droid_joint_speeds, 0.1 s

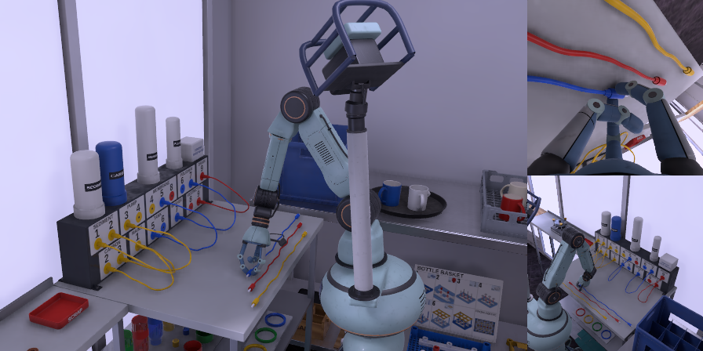R joints 3 21 140 67 31 -156, 300 101 13, 1 48 -88, 2 88 48, 19, tips 0 28 102, 12 2 145, -12 2 145. Torso joints 286. Base. Camera -283 1545 889, 33 -88 -33, -93 -36 2

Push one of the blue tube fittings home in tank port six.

[-0.01, -0.05, 0.01, -0.05, 0.01, 0.06, 0.97, 0.000, 0.000, 0.000, 0.000, 0.000, 0.000, 0.000, 0.000, 0.000, -0.001, 0.000, 0.000, 0.00]
